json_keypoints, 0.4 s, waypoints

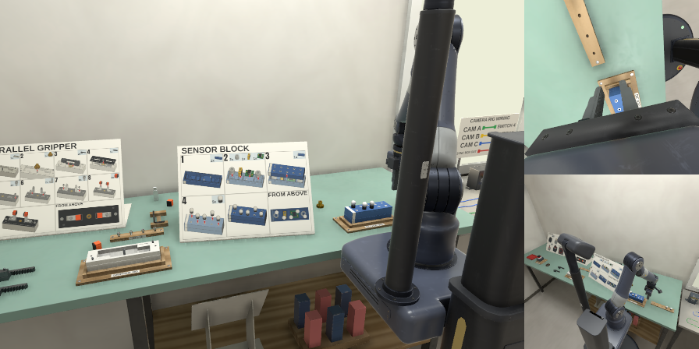R 384 -158 104, 0 0 -100, -100 -2 0, 30. Base. Camera -606 602 586, 90 -26 -35, -27 -96 -1
{"arm": {"points": [384.7, -159.0, 224.2, 409.0, -158.0, 104.1, 359.1, -158.8, 104.3]}, "base": [0.0, 0.0, 0.000]}

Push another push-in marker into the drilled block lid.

{"arm": {"points": [412.7, -316.5, 206.7, 436.9, -315.5, 86.5, 387.0, -316.4, 86.8]}, "base": [0.0, -0.1, 0.000]}
